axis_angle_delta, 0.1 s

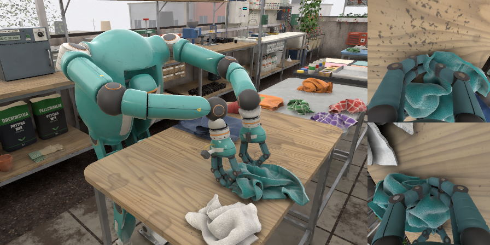R 635 -55 820, 27 -1 -96, -96 4 -27, 0, tips 0 -7 142, 12 8 145, -12 7 145. L 640 99 816, 19 5 -98, 96 19 19, 1, tips 0 7 142, 12 -11 145, -12 -10 144. Base. Camera 1027 -635 1317, -65 65 -39, 71 71 -1

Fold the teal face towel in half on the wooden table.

right position: -0.1 -0.1 0.2; rotation: -0.53 0.83 -0.14 0.2; thumb: 0.0 1.7 -0.9; index: 0.0 -1.4 -0.6; middle: 0.0 -1.6 -0.7
left position: -0.1 0.1 0.0; rotation: 0.95 0.31 0.11 0.1; gripper: 0.0; thumb: 0.0 -1.5 -0.8; index: 0.0 1.5 -0.6; middle: 0.0 1.3 -0.6
base: 0.0 0.0 0.0
